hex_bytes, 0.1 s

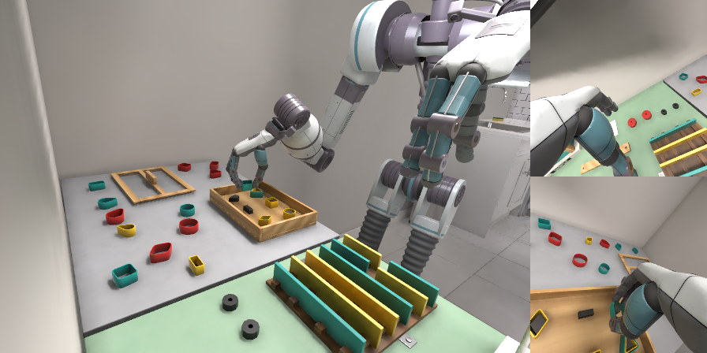R -33 328 847, -1 100 0, -100 -1 6, 29, tips 21 32 153, 34 81 155, 9 83 154. L 228 83 344, 0 100 0, 78 0 63, 119, tips 22 14 152, 30 -130 154, 6 -130 154. Base. Camera 416, 2 34 94, 100 -7 0

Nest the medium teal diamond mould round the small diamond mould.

8CB7797FA8098028ACDFF800800800800800800800800800800800800800800800000800800800800800800800800800800800800
